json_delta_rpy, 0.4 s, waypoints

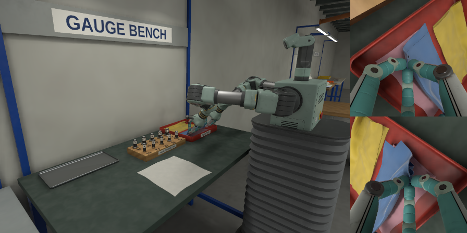R 612 -94 913, 60 0 -80, -80 0 -60, 4, tips 0 -8 146, 8 7 147, -9 7 147. L 610 103 913, 60 -1 -80, 80 1 60, 4, tips 0 8 146, 9 -7 147, -8 -7 147. Base. Camera -192 1156 1372, 64 -72 -26, -75 -67 0

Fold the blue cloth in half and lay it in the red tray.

{"right": {"position": {"x": -8.0, "y": 0.1, "z": -7.6}, "rotation": {"roll": -0.3, "pitch": -1.2, "yaw": 0.0}, "grip": 0.00, "thumb": {"thumb_x": 0.0, "thumb_y": 5.4, "thumb_z": -2.8}, "index": {"index_x": 0.6, "index_y": -2.4, "index_z": -0.5}, "middle": {"middle_x": 0.0, "middle_y": -1.5, "middle_z": -0.4}}, "left": {"position": {"x": -7.0, "y": 0.2, "z": -7.3}, "rotation": {"roll": 0.1, "pitch": -1.1, "yaw": 0.0}, "grip": 0.00, "thumb": {"thumb_x": 0.0, "thumb_y": -5.4, "thumb_z": -2.7}, "index": {"index_x": -0.1, "index_y": 1.6, "index_z": -0.1}, "middle": {"middle_x": 0.1, "middle_y": 1.8, "middle_z": 0.3}}}
